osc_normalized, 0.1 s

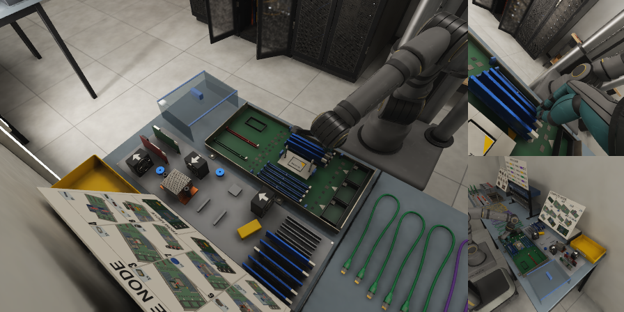R 310 -103 52, 0 0 -100, -100 0 0, 0, tips 12 33 104, 18 40 105, 4 40 104. Base. Camera 824 6 684, -42 -40 -81, -63 77 -5

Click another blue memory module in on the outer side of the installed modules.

[0.000, 0.001, -0.009, 0.000, 0.000, 0.000, 0.99, 0.000, 0.000, 0.000, 0.000, 0.000, 0.000, 0.000, 0.000, 0.000, 0.000, 0.000, 0.000]
